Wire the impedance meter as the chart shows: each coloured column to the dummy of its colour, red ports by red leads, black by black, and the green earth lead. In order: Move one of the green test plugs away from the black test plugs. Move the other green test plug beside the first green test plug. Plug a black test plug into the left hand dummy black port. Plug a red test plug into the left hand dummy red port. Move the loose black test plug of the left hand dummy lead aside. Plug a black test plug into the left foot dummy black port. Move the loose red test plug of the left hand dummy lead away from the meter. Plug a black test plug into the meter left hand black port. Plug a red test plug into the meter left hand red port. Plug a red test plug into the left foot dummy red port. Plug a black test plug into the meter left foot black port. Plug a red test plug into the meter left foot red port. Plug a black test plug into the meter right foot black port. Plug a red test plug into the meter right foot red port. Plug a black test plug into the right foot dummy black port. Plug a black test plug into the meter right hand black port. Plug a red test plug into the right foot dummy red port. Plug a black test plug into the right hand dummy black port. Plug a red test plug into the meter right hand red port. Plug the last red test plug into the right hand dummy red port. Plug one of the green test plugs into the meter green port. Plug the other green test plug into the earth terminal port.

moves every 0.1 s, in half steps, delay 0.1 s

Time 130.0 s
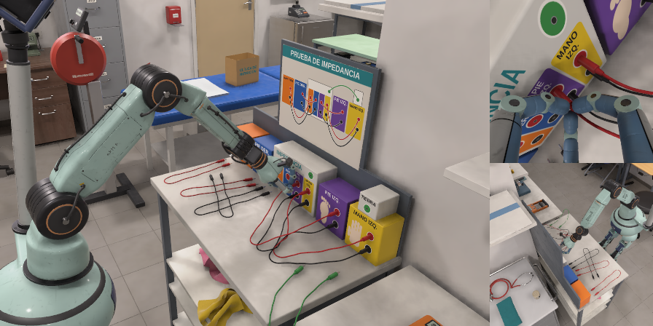C527 R537679558568571518443567452011t500486632i512506632m488507632e443577506

Ri502502500m498501500
Rt500500501
R496498498t500501500
R484488493
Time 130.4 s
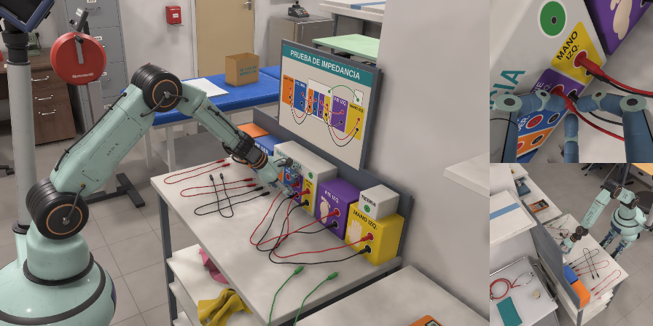C527 R537679558568571518443567452016t500484633i514508632m486508632e443577506

R469478488
R459474484
R461476484
R476486491
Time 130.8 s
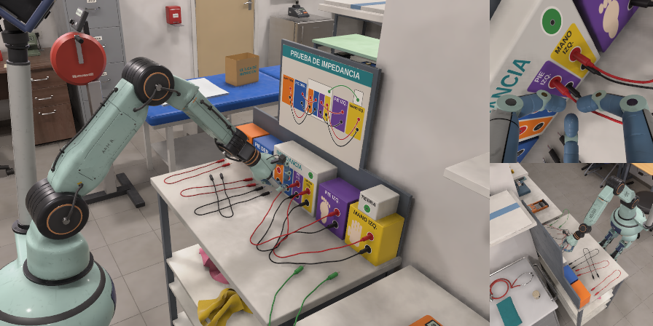C527 R530674555569570518444567452016t500484633i514508632m486508632e438570503

R492496498
hold
hold
R477516525506498508500t500505500i496497500m504498500
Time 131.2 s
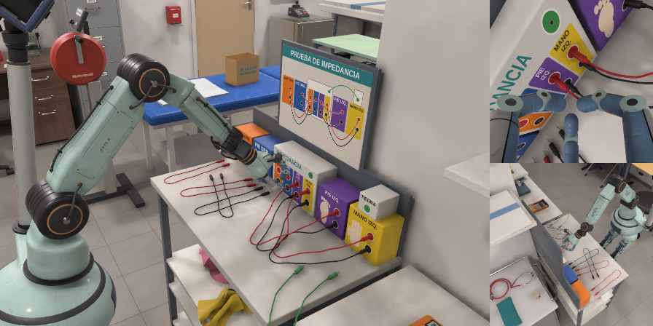C527 R529673555568571518443567452016t500484633i514508632m486508632e437569502

R453532550511496519500
R443544561511496523500t500502500i498499500m502499500
R441552563513496523500t500502498i497498498m503498498
R445558555511496521500t500499500i499500500m500500501
